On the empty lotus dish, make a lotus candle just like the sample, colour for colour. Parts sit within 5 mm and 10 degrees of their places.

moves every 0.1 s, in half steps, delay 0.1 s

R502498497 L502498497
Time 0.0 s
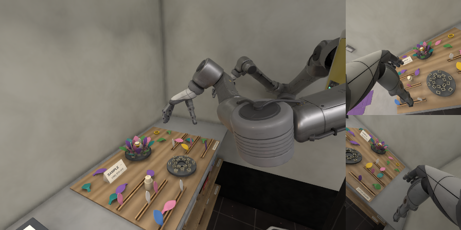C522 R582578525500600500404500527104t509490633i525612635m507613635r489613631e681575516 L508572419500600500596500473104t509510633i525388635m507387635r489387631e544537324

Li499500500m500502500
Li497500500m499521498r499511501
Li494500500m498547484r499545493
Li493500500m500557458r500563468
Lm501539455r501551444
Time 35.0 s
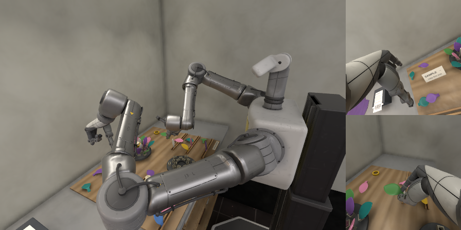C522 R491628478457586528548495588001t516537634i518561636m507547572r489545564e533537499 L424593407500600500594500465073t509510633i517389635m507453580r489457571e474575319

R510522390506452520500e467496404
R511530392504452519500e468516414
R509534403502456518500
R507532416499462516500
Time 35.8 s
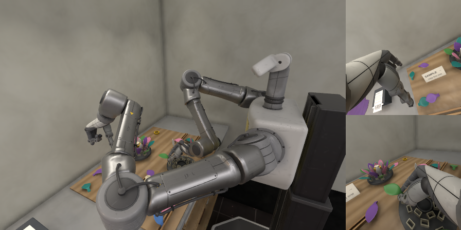C522 R493639442431572503500496600001t516537634i518561636m507547572r489545564e523544472 L424593407500600500594500465073t509510633i517389635m507453580r489457571e474575319

hold
R502498501498500499500m500500501r500500501
hold
hold
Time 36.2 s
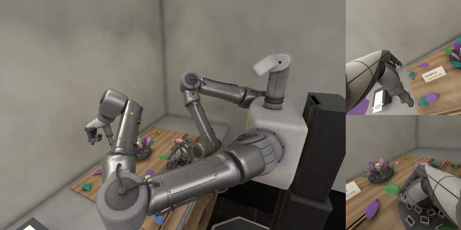C522 R493640442431572502499497600001t516537634i517562636m507547573r489545564e523544473 L424593407500600500594500465073t509510633i517389635m507453580r489457571e474575319

R503504502501500506500
R505512503502502508500
R506516502
R504514501
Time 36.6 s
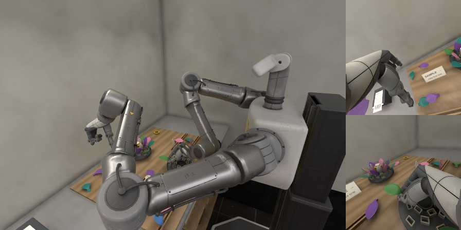C522 R493642442429570503500496600001t516537634i517562636m507547573r489545565e522547471 L424593407500600500594500465073t509510633i517389635m507453580r489457571e474575319

R503512502
R503510502
hold
hold
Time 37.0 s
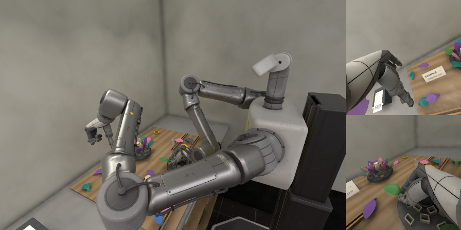C522 R493644443428570503500496600001t516537634i517562636m507547573r489545565e522549471 L424593407500600500594500465073t509510633i517389635m507453580r489457571e474575319

R503500499
hold
Rt501503499i501496498
R502500501499500502500t500501500i500498500
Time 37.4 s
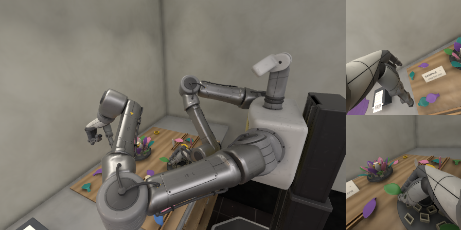C522 R493644442428570503500496600001t516538634i517562636m507547573r489545565e522549470 L424593407500600500594500465073t509510633i517389635m507453580r489457571e474575319

R502502501501500503500t500499500i500501500
hold
R502500501501500498500t500499500i500501500
R502500501t500498500i500501500
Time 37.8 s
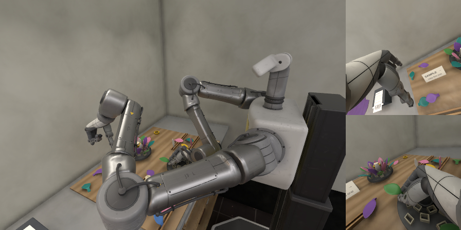C522 R493644442428569503500496600002t516537634i517563636m507547573r489545565e522549470 L424593407500600500594500465073t509510633i517389635m507453580r489457571e474575319

Rt499496500i499503500
Rt499495500i499504500
R504496501i499504500
R508478498i500502500
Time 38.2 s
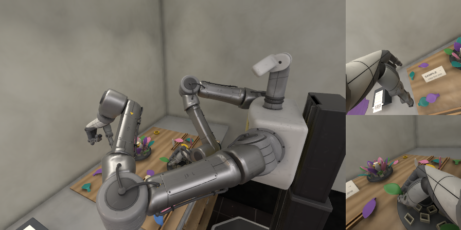C522 R493645443428570503500496600008t516532634i517566636m507547573r489545565e522549470 L424593407500600500594500465073t509510633i517389635m507453580r489457571e474575319

R506458499t500501500m500500502r500499503
R477450499t500503500i500500499m500499504r500499505
R443454499m500500505
R423474497t500502500m500499503r500500503
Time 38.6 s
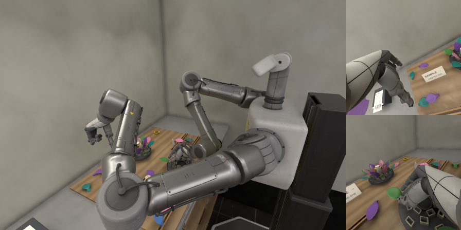C522 R490637442428570503500496600007t516533634i517567636m507547576r489544569e524541472 L425593407500600500594500465073t509510633i517389635m507453580r489457571e474575319

R425498498t500501500m499500502
R453518498i500499500m499500502
R488526500r500500501
R521514501499498502500
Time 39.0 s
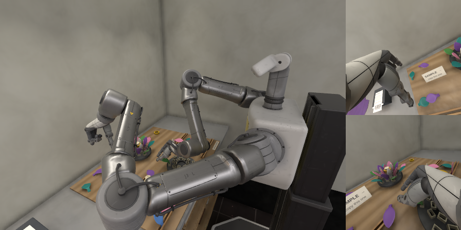C522 R477637441429570503500495600006t516535634i517567635m507546579r489544571e523544472 L424593407500600500594500465073t509510633i517389635m507453580r489457571e474575319

R537498502
R529492503
hold
hold
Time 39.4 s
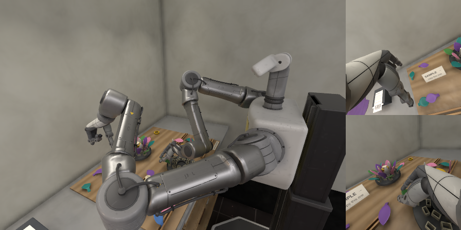C522 R482638442428569502499496600005t516535634i517566635m506547580r489544571e523543472 L425593407500600500594500465073t509510633i517389635m507453580r489457571e474575319

hold
hold
R502496501i500501500
R493488500t500498500i500503500
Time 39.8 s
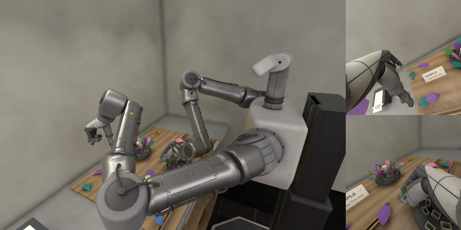C522 R482638442428570503500496600005t516535634i517566635m506547580r489544571e523543472 L424593407500600500594500465073t509510633i517389635m507453580r489457571e474575319

R486478503498502499500
R501468524500508493500t500498500e512476529
R523462549500514486500e519466548
R543474576498520477500
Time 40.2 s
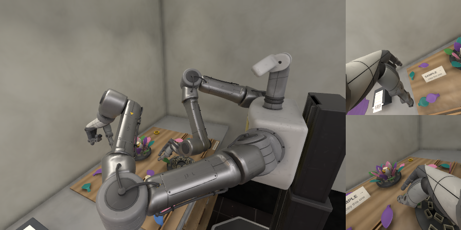C522 R481633445431572505503496600009t516533634i517568635m506547580r489544571e526538477 L424593407500600500594500465073t509510633i517389635m507453580r489457571e474575319

R555492596497526472500
R559504603496530469500
R558504605495530471500
R559504603494530470500
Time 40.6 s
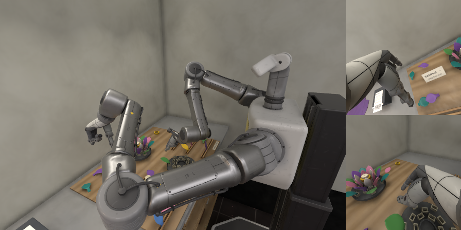C522 R492632464448584514520496598009t516532634i517569635m506547580r489544571e532533494 L424593407500600500594500465073t509510633i517389635m507453580r489457571e474575319

R560504606492530468500
R561504607491530470500
R560506609488530471500
R559510608488530471500
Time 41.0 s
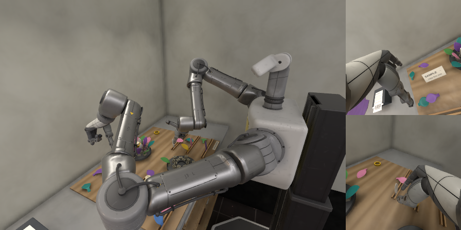C522 R505634486469594517539496592009t516532634i517569635m506547580r489544571e543531512 L424593407500600500594500465073t509510633i517389635m507453580r489457571e474575319

R558512605487530472500
R557514599486528474500
R549516589488524478500
R535518563491516485500e529514536
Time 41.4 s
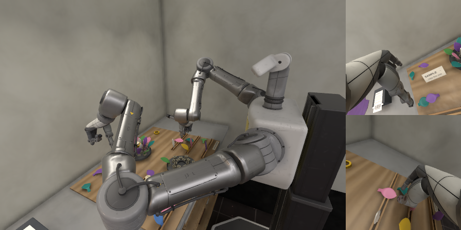C522 R517637507491599511556496583009t516532634i517569635m506547580r489544571e555532528 L424593407500600500594500465073t509510633i517389635m507453580r489457571e474575319

R522518536497510491500
R510510514
R505502503501502498500
hold
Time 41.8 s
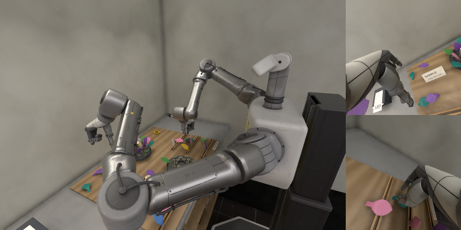C522 R520640514497600508561495579009t516532634i517569635m506547580r489544571e557534530 L424593407500600500594500465073t509510633i517389635m507453580r489457571e474575319

hold
R502522501
R502542501499502502500
R502548501
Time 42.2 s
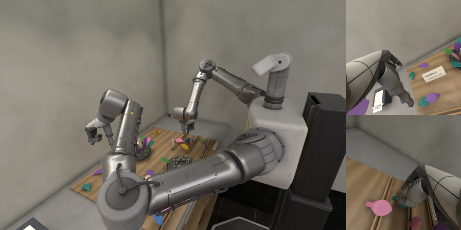C522 R521643514498600508561495579009t516532634i517569635m506547580r489544571e555537530 L425593407500600500594500465073t509510633i517389635m507453580r489457571e474575319

R502540501
R503528499
R503516499
R503506499
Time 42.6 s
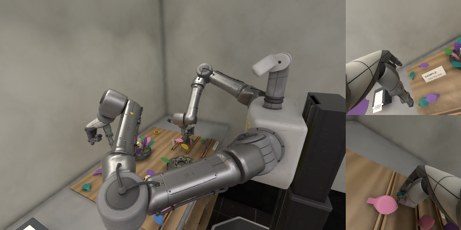C522 R520650514497600508562495579009t516532634i517569635m506547580r489544571e553542531 L424593407500600500594500465073t509510633i517389635m507453580r489457571e474575319

hold
hold
Rt500502500i499499500
Rt501505500i500496500
Rt501505500i500496500
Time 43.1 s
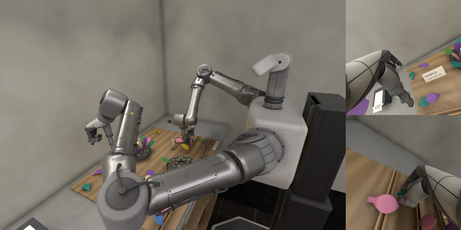C522 R520651514497600508562495579006t516534634i517567635m506547580r489544571e553542531 L424593407500600500594500465073t509510633i517389635m507453580r489457571e474575319

Rt501505500i501495500
Rt501504500i501495500
Rt501504500i501495500
Rt500503499i500497499m500500499r500500499
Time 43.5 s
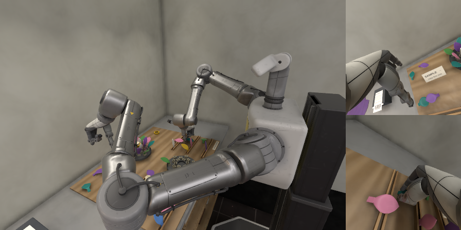C522 R520651514497600508562495579001t516538635i518563636m506547580r489544571e553542531 L424593407500600500594500465073t509510633i517389635m507453580r489457571e474575319

Rt500505498i500495498m500500497r500500497
Rm500500496
Rt501508498i501493498r500500497
R503496499t501508498m500500497r500500497
